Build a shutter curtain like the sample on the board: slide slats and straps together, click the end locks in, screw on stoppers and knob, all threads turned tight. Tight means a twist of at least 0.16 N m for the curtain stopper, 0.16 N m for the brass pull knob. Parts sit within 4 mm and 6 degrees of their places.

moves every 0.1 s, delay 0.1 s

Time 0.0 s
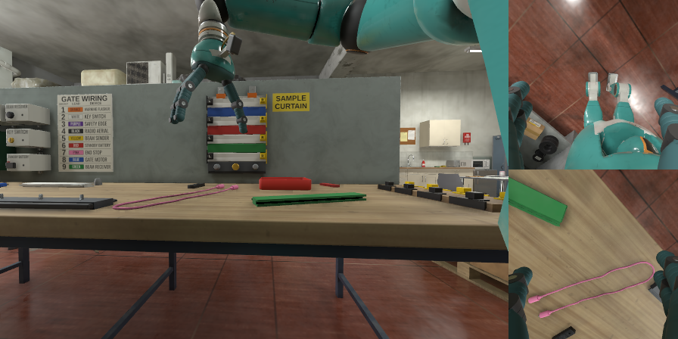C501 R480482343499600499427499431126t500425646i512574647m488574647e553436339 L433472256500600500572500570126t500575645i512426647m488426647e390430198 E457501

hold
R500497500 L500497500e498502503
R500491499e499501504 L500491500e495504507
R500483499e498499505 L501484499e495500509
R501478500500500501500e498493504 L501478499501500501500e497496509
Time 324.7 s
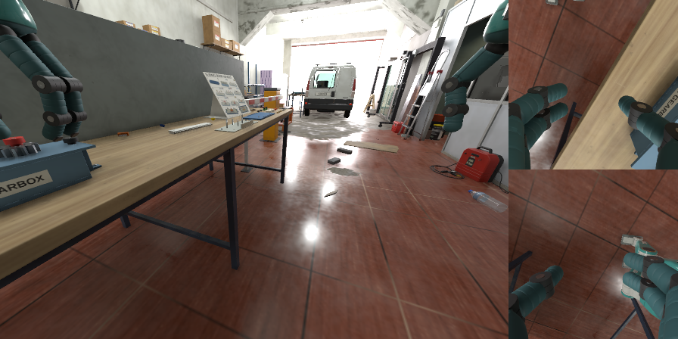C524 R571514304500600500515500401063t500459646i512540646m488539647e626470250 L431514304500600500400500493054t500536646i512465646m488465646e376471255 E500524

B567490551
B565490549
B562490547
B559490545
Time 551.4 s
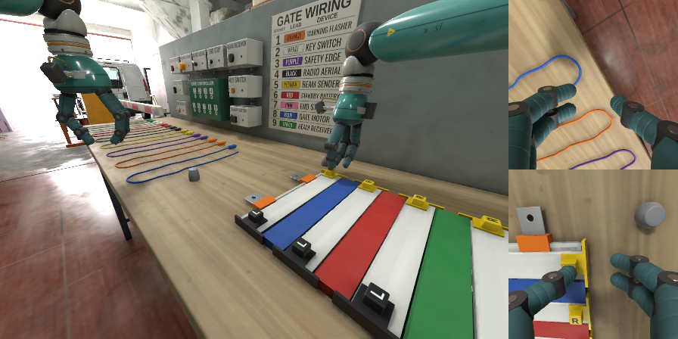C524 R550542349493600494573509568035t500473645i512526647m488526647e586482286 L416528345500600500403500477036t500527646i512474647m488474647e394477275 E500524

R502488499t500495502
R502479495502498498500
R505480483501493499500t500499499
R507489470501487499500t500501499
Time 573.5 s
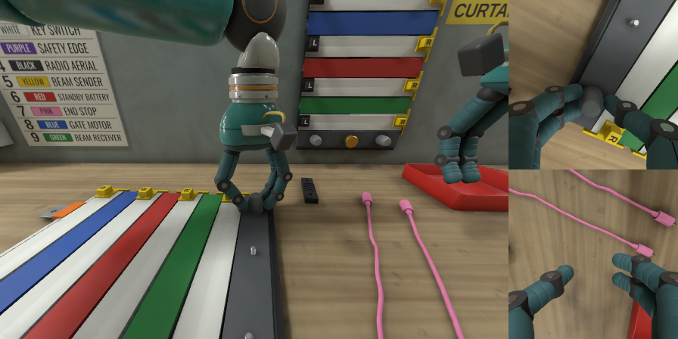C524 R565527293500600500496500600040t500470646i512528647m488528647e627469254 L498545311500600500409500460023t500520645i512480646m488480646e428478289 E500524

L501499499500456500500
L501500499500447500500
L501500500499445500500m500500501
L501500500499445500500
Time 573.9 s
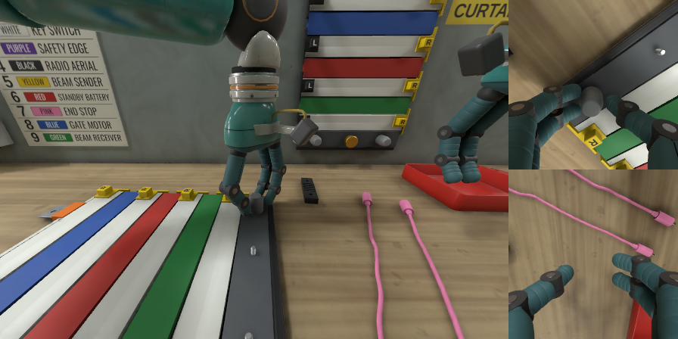C524 R565527293500600500496500600040t500470646i512528647m488528647e627469254 L499544311500600500461500408025t500522645i512479646m488480646e428479289 E500524

L500501500500445500500
L501501500500444500500
L501500500499445500500
L501500500499445501500
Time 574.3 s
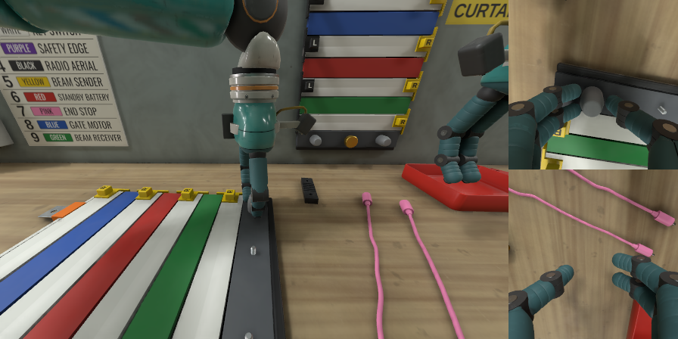C524 R565527293500600500496500600040t500470646i512528647m488528647e627469254 L499545311500600500533500406025t500522645i512479646m488480647e428480288 E500524

L501500501499445501500
L500500501500445500500
L500500501500445500500
L500500501499445500500
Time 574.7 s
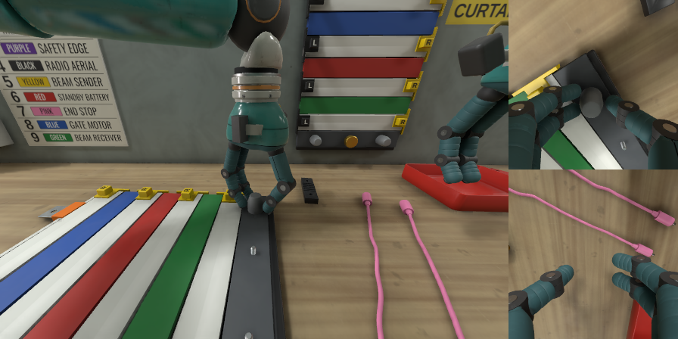C524 R565527293500600500496500600040t500470646i512528647m488528647e627469254 L499545311500600500592500461025t500522645i512479646m488480647e429482288 E500524

L500500501499445501500
L500500501500445501500
L500500501500445500500
L499500500499445500500
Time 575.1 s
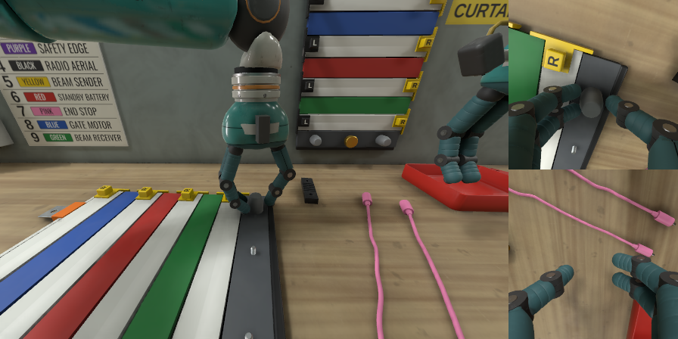C524 R565527293500600500496500600040t500470646i512528647m488528647e627469254 L499545312500600500591500542025t500522645i512479646m488480647e429483288 E500524

L499500500499445501500
L500500501500445501500
L500500501500445500500
L499500500499445500500
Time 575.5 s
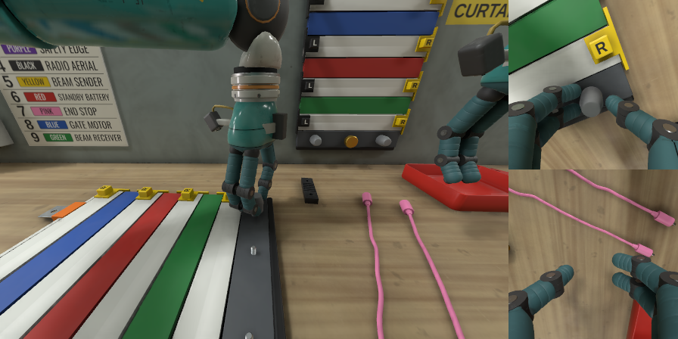C524 R565527293500600500496500600040t500470646i512528647m488528647e627469254 L499544312500600500530500595025t500522645i512479646m488480647e429485288 E500524

L498500499499445500500e499509499
L499500500500445500500
L499501500499445501500t500496500i500504500m500505500
L500500500499445501500t500495500i500505500m500506500
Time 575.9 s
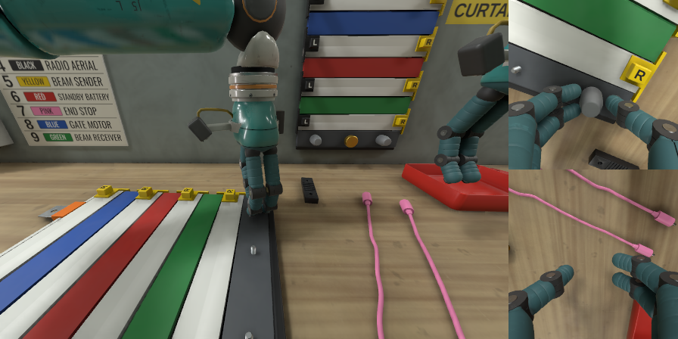C524 R565527293500600499496501600040t500470646i512528647m488528647e627469254 L499544312500600500449500586025t500522645i512479646m488480647e429488287 E500524

L500500499499445500500t500495500m500506500
L499500499500445500500t500495500i500499500m500501499
L499500499500448501500t500497499i500501500m500503499
L500500500500468500500t500494497i500505498m500507497
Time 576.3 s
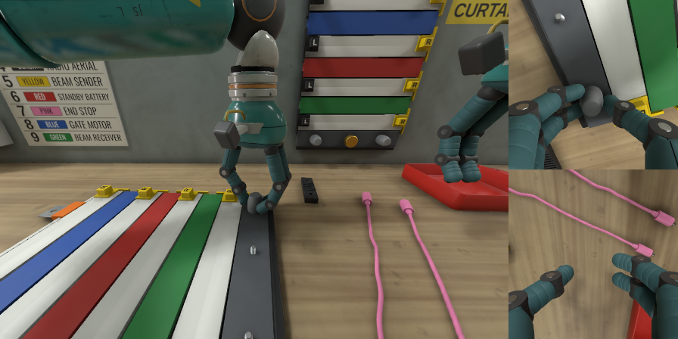C524 R565527293500600500496500600040t500470646i512528647m488528647e627469254 L498544311500600500401500512018t500517646i512482647m488483647e429491287 E500524

L500501500500493500500t500491496i500509497m500511496
L500500500500522500500
L500500501500544500500t500491496m500509497
L500500501500553500500
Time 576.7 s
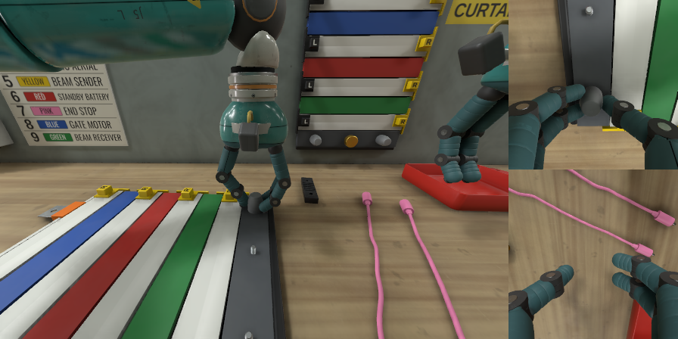C524 R565527293500600500496500600040t500470646i512528647m488528647e627469254 L499544312500600500404500527015t500516645i512484646m488485646e429490287 E500524

L500500501501554499500
L500500501501555499500
L500500500501555500500
L501500500500555500500
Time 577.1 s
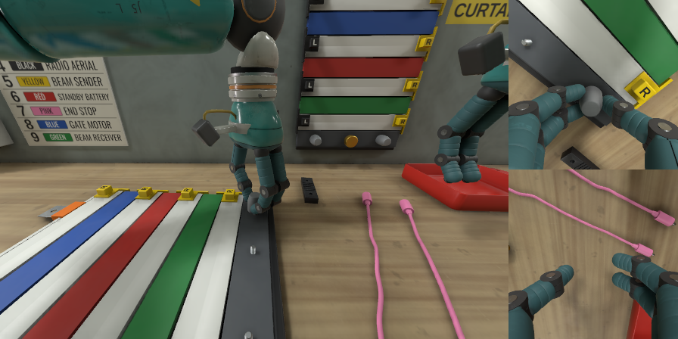C524 R565527293500600500496500600040t500470646i512528647m488528647e627469254 L499544312501600500454500589015t500516645i512484646m488485646e428487288 E500524

L501500500500555500500
L501500500501555500500
L501500500501555499500
L500500500501555499500
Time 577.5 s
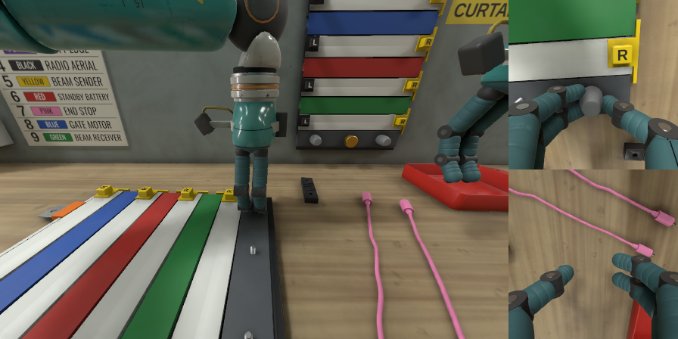C524 R565527293500600500496500600040t500470646i512528647m488528647e627469254 L499544312500600500535500594015t500516645i512484646m488485646e429485288 E500524

L500500500501555500500
L500500500501555500500
L501500500500555500500
L500500499500555500500
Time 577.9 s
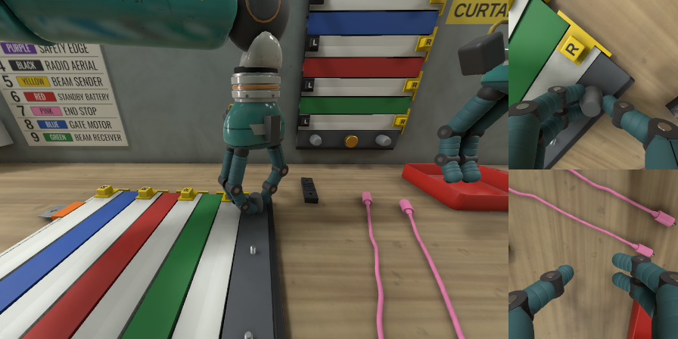C524 R565527293500600500496500600040t500470646i512528647m488528647e627469254 L499545312500600500593500537015t500516645i512484646m488485646e429483288 E500524

L500500499501555499500
L500501499501555499500
L500500499500555500500
L500500499500555500500
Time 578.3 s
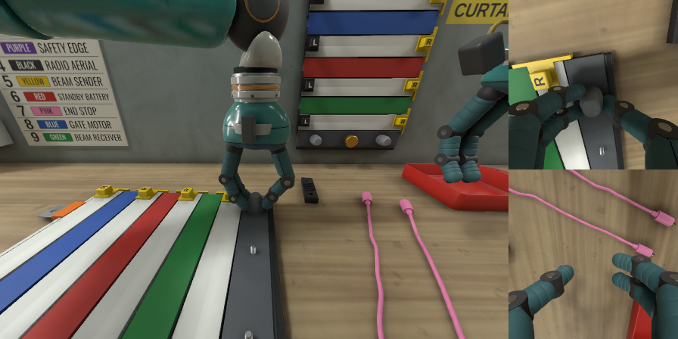C524 R565527293500600500496500600040t500470646i512528647m488528647e627469254 L499545311500600500590500456015t500516645i512484646m488485646e429481289 E500524

L500501499500555499500
L499500499500555499500
L499500499501556500500
L500501500501556500500
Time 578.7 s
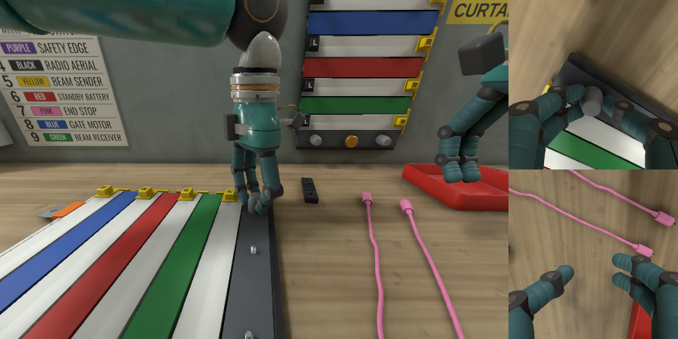C524 R565527293500600500496500600040t500470646i512528647m488528647e627469254 L499545311500600500528500404015t500516645i512484646m488485646e428480289 E500524

L500501500500555500500
L499500500500555499500
L499501500500555499500
L499501500500555500500
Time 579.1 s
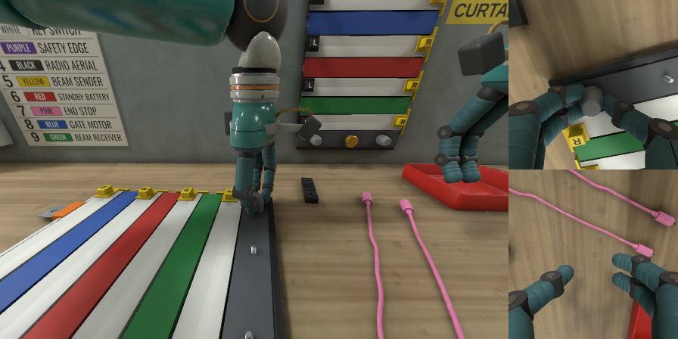C524 R565527293500600499496501600040t500470646i512528647m488528647e627469254 L499545311501600500448500415015t500516645i512484646m488485646e428479289 E500524

L500500500500551500500t500493498i500506498m500506498
L500500500500532500500t500498499i500502499m500502499
L500501500500512500500t500501500i500499500m500499500
Lt500502500i500498500m500498500
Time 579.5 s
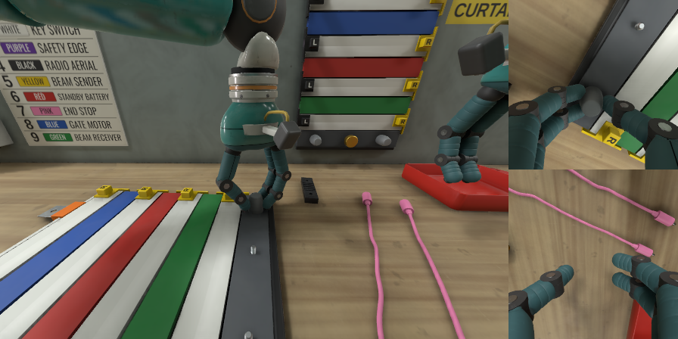C524 R565527293500600499496501600040t500470646i512528647m488528647e627469254 L499545311500600500409500459016t500517645i512483646m488484646e428478289 E500524

Lt500503500i500497500m500497500
hold
hold
L500499499500479500500
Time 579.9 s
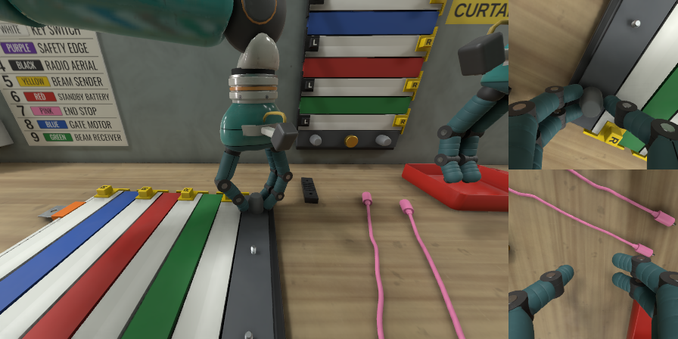C524 R565527293500600499496501600040t500470646i512528647m488528647e627469254 L499545311500600499409500459022t500520645i512481646m488482646e428478289 E500524

L500499499500458500500m500498500
L500500499500451500500
L500500500500451501500
L501500500499450501500t500501500
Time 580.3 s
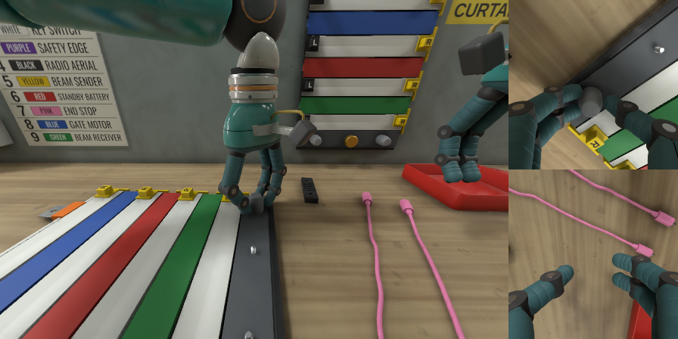C524 R565527293500600500496500600040t500470646i512528647m488528647e627469254 L499545311500600500455500411023t500520645i512480646m488480646e428479289 E500524

L501500500499450500500
L501500500500450500500
L501500500500451500500i500499500
L501500500500451500500
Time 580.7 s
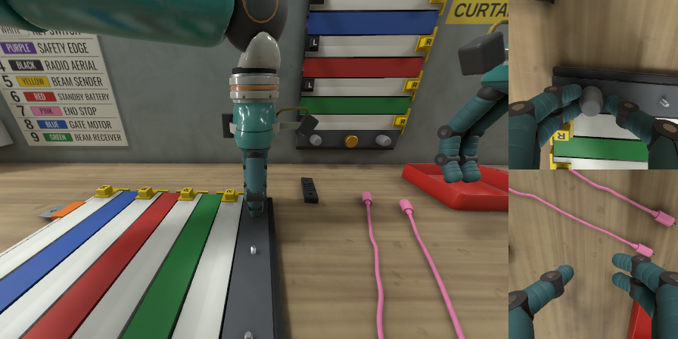C524 R565527293500600500496500600040t500470646i512528647m488528647e627469254 L499545311500600500528500404024t500521645i512480646m488480646e428480289 E500524

L500500500499450500500t500497500i500503500m500504500
L501500501499451500500m500505500
L501500501499451501500t500497500i500504500
L500500500500450501500t500497500i500504500m500505500
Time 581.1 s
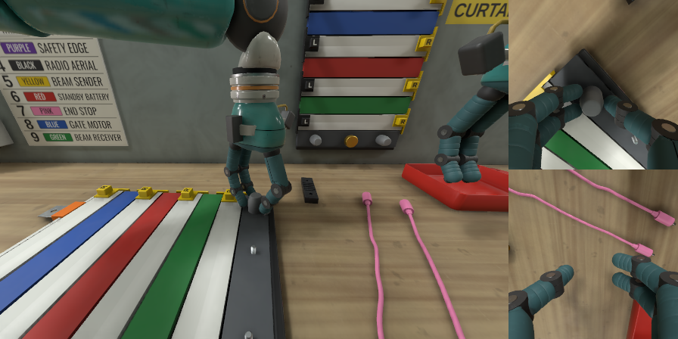C524 R565527293500600500496500600040t500470646i512528647m488528647e627469254 L499545311500600500581499441020t500519645i512482646m488482647e429481289 E500524

L500500500500454500500t500496501i500499501m500499500
L500500501500472500500t500496499i500503499m500504499
L500501500500494500500t500486494i500511496m500512495
L499501500500520500500t500477488i500519492m500520492
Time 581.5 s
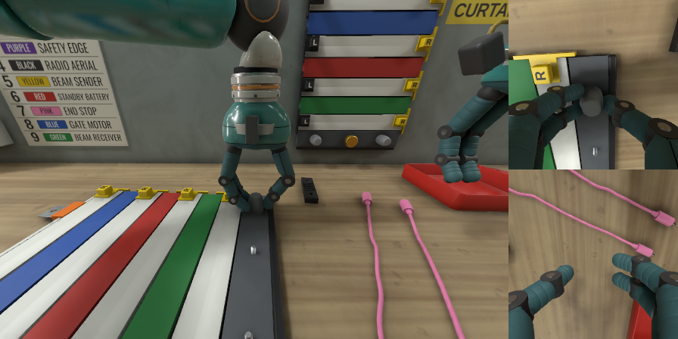C524 R565527293500600500496500600040t500470646i512528647m488528647e627469254 L500545311500600500599500488016t500517645i512483646m488484646e429482288 E500524

L499501500500541500500t500476487i500520491m500520491
L499500500501550500500t500475487i500521491m500520491
L499500500501551500500m500519492
L499500500500552500500
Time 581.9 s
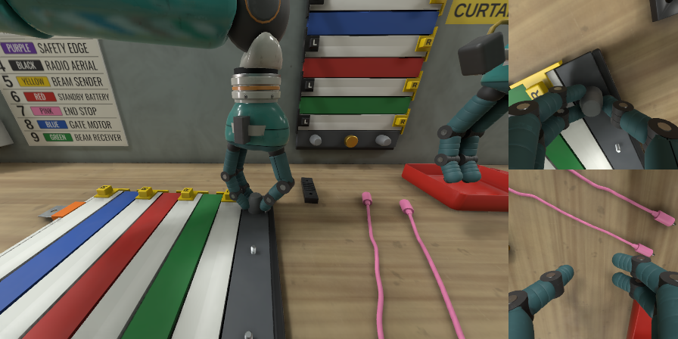C524 R565527293500600500496500600040t500470646i512528647m488528647e627469254 L499545311500600500576500435013t500516645i512485646m488486646e429480289 E500524

L499501500500552499500i500520492
L499501500500552499500
L499502500500549500500
L500502500500530500500
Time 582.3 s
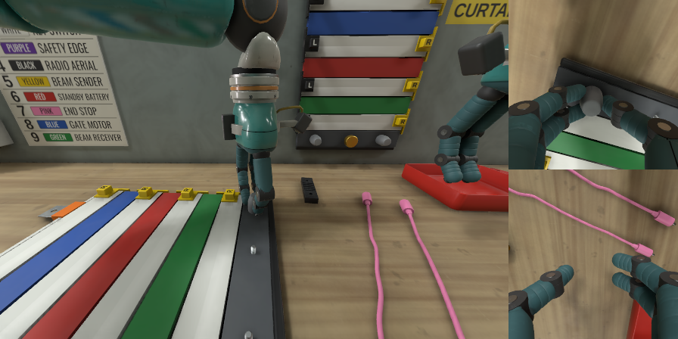C524 R565527293500600500496500600040t500470646i512528647m488528647e627469254 L499545311500600500508500400013t500516645i512485646m488486646e428479289 E500524

hold
hold
L500502500500500500500
L500502500500503500500
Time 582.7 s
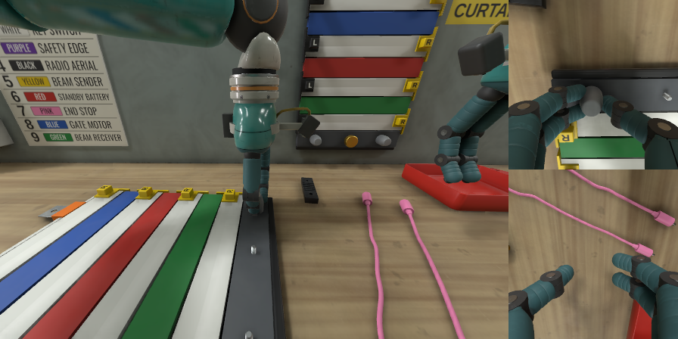C524 R565527293500600500496500600040t500470646i512528647m488528647e627469254 L499545311500600500491500400013t500516645i512485646m488486646e428479289 E500524

L500503500500514500500
L500503500500524500500
L500503500500519500500
hold
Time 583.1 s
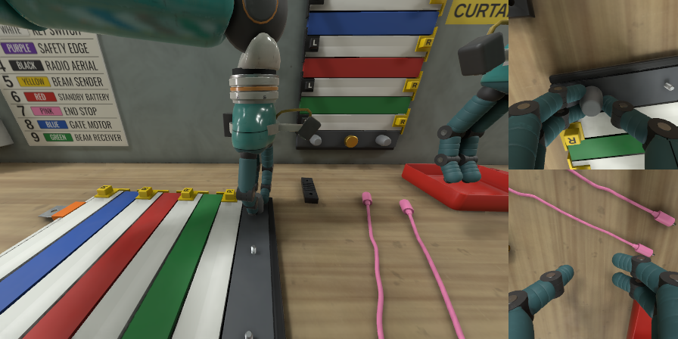C524 R565527293500600500496500600040t500470646i512528647m488528647e627469254 L499545311500600500466500406013t500516644i512485646m488486646e428479289 E500524

hold
hold
L500503499499514500500
L500503500500526500500
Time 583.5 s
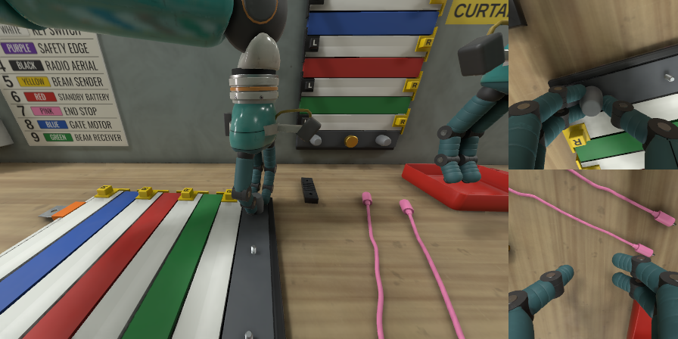C524 R565527293500600499496501600040t500470646i512528647m488528647e627469254 L499545311500600500457500410013t500516644i512485646m488486646e428479289 E500524

L500503500500519500500
L500503499500507500500
hold
hold
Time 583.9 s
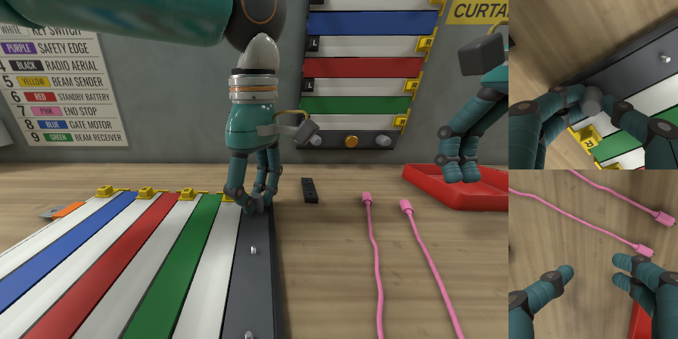C524 R565527293500600500496500600040t500470646i512528647m488528647e627469254 L499545311500600501442501419013t500516644i512485646m488486646e428479289 E500524

L500503499499514500500
L500503500499526500500
L500503500500520500500
L500503499
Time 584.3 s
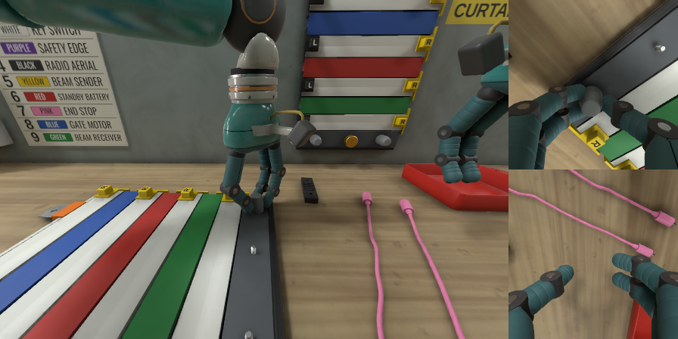C524 R565527293500600500496500600040t500470646i512528647m488528647e627469254 L499545311501600500425500434013t500516644i512485646m488486646e428478289 E500524

hold
hold
L500503499499503501500
L500503499499506501500
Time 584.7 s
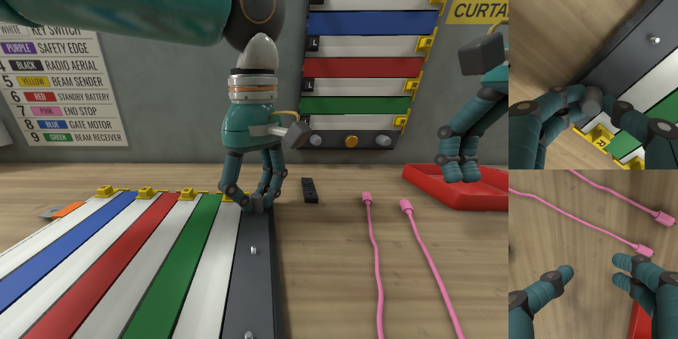C524 R565527293500600500496500600040t500470646i512528647m488528647e627469254 L499545311501600500423501436013t500515644i512485646m488486646e428478289 E500524

hold
L500503499500502500500
hold
Li500521491m500518493
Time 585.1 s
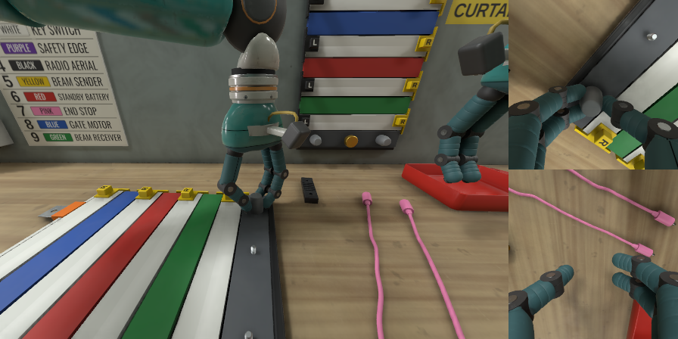C524 R565527293500600500496500600040t500470646i512528647m488528647e627469254 L499545311500600500420501440013t500515644i512485646m488486646e428478289 E500524

Lt500481491i500516493m500513495
L500503499499498500500t500493497i500506498m500505498
L500502499499496500500t500501500i500499500m500499500
L500502499499496500500t500502500i500498500m500498500
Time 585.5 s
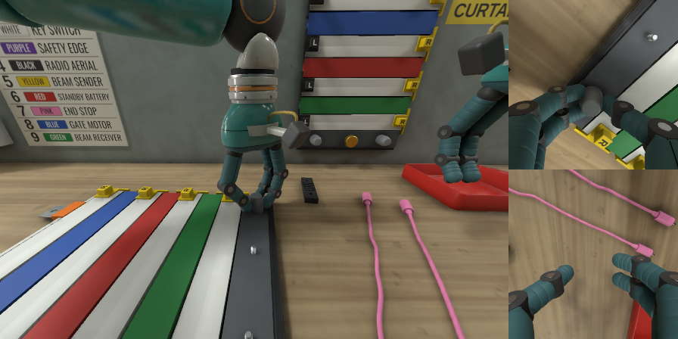C524 R565527293500600500496500600040t500470646i512528647m488528647e627469254 L499545311501600500422501438015t500517645i512483646m488485646e428478289 E500524

L500501499500496500500t500503500i500497500m500497500
Lt500504500i500496500m500496500
Lt500505500i500495500m500494500
Lt500504501m500493501
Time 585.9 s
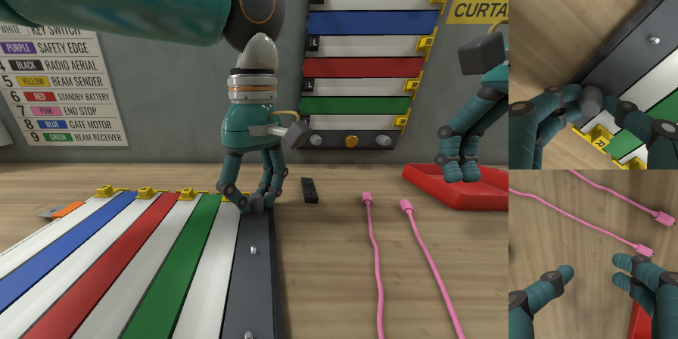C524 R565527293500600500496500600040t500470646i512528647m488528647e627469254 L498545311501600500424501435024t500521645i512479646m488481646e428478289 E500524

hold
R500500500500499500500 L500499500m500498501
R500500500500494500500 L500490500
R499501499500490500500 L499480500500498500500t500504500i500497501m500498500
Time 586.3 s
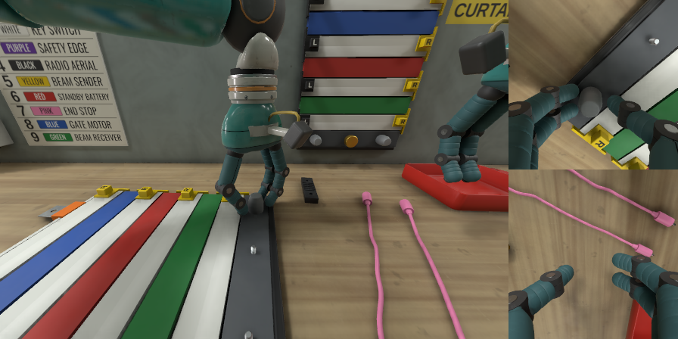C524 R564527293500600500490500599040t500470646i512528647m488528647e627469254 L499542311501600500424501435030t500523646i512477646m488477647e428477289 E500524

R499501499500489500500 L494479500500493501500
R500501499500490500500 L487485500499486501500
L475491500499472500500i500499500
R500500500500498500500 L464496500500459500500m500499500
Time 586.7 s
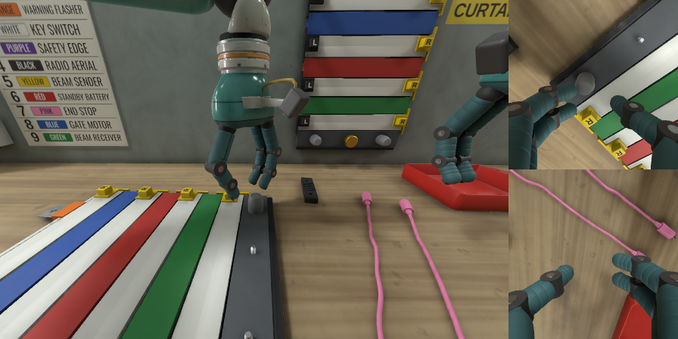C524 R564527292500600500479500598040t500470646i512528647m488528647e627469254 L490536311500600500449500414036t500527646i512474647m488475647e422473288 E500524

R499500500 L459499499500454500500
L458500499499452500500
L458499499499451501500
L458499499499451501500
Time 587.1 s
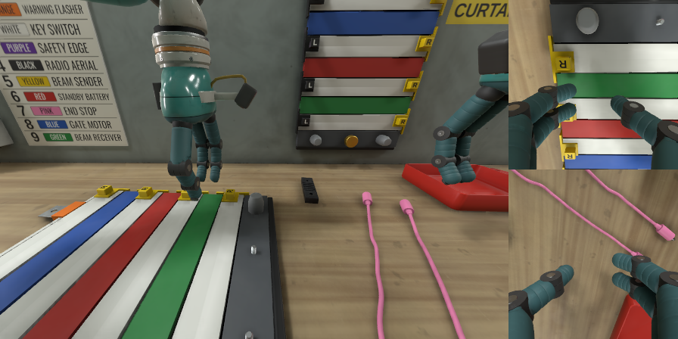C524 R564527292500600500478500598040t500470646i512528647m488528647e627469254 L472535310500600500520500402036t500527646i512474647m488474647e406473282 E500524

L458499500500451501500
L457499500500451500500
L457498499499451500500
L458499499499452500500e472491478
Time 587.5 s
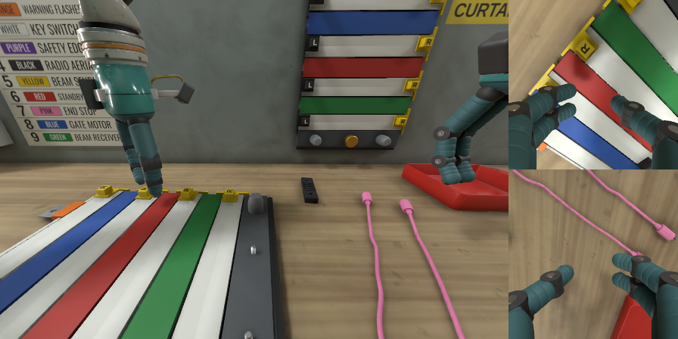C524 R564527292500600500478500598040t500470646i512528647m488528647e628469254 L453535310500600500581500441036t500527646i512474647m488474647e391471273 E500524

L458499499499451501500
L458499499499451501500
L457499499500451501500
L458499500500452500500
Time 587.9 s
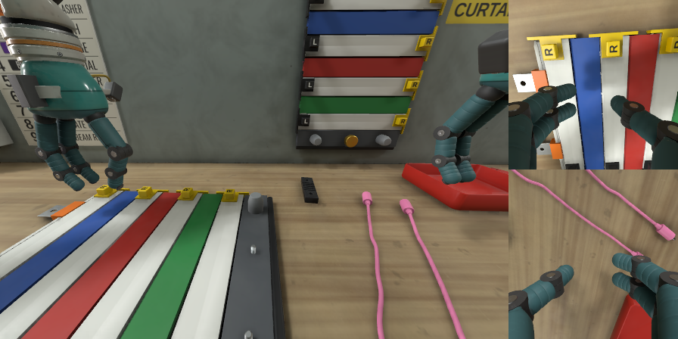C524 R564527292500600500478500598040t500470646i512528647m488528647e628469254 L436534309499600500600501503036t500527646i512474647m488474647e380467262 E500524

L458499500500452500500
L458499500500452500500
L458498499499451500500
L458498499499451500500e488490478
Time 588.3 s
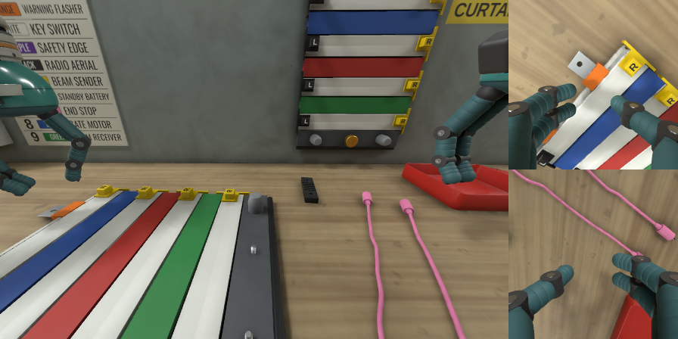C524 R564527292500600500478500598040t500470646i512528647m488528647e628469254 L417533308500600499572500570036t500527646i512474647m488474647e372465251 E500524

L458499500500451501500e490491480
L457499500500451501500e491493481
L457499499499452500500e492494482
L458498499499452500500e493493482
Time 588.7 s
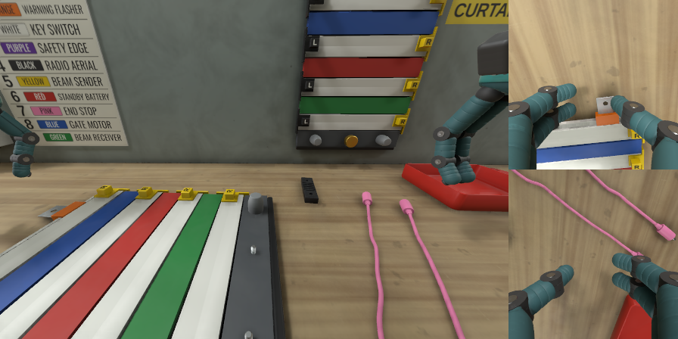C524 R564527292500600500478500598040t500470646i512528647m488528647e627469254 L396533308500600499496501600036t500527646i512474647m488474647e368461242 E500524

L458499499500452501500
L458499500500452501500
L459499500500453500500
L462499500500456500500
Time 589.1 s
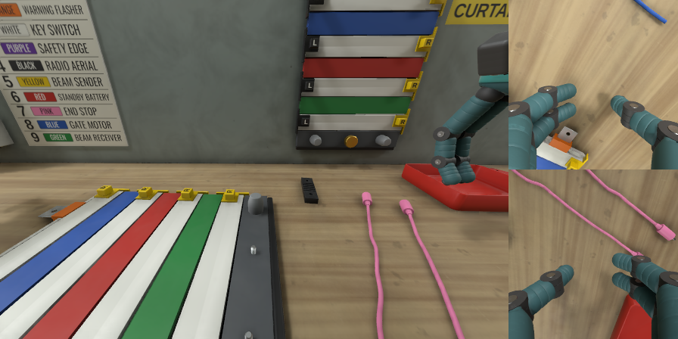C524 R564527292500600500478500598040t500470646i512528647m488528647e627469254 L378532307500600500431500573036t500527646i512474647m488474647e366459236 E500524

L470499499500466500500
L480500499500477500500
L490500500500488500500
hold
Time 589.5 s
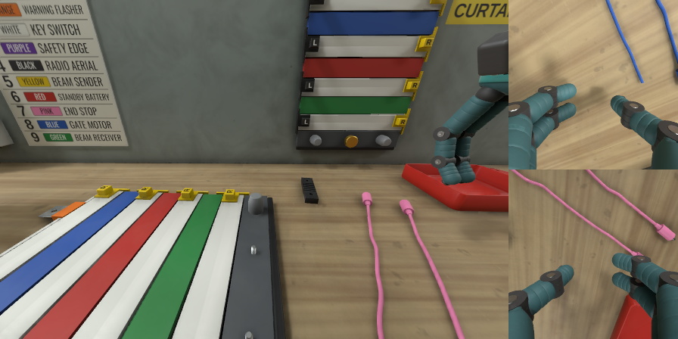C524 R564527292500600500478500598040t500470646i512528647m488528647e627469254 L370532307500600500413500549036t500527646i512474647m488474647e365459234 E500524

hold
hold
hold
B499500500
B491500500
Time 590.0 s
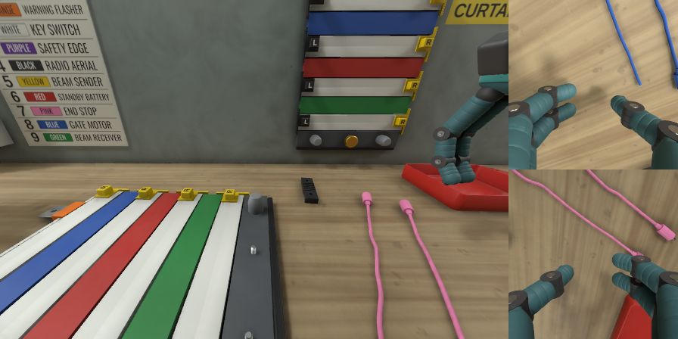C524 R564527292500600500478500598040t500470646i512528647m488528647e627469254 L370532307500600500413500549036t500527646i512474647m488474647e365459234 E500524

B478500499
B463500498
B451499498
B445499498
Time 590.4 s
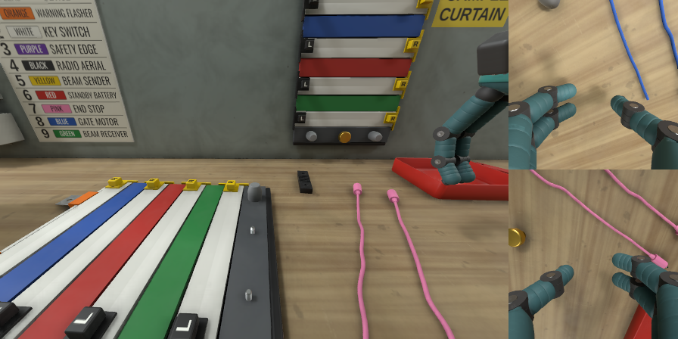C524 R564527292500600500478500598040t500470646i512528647m488528647e627469257 L370532307500600500413500549036t500527646i512474647m488474647e365459237 E500524

B445499498
B451500498
B461500499
B475500499
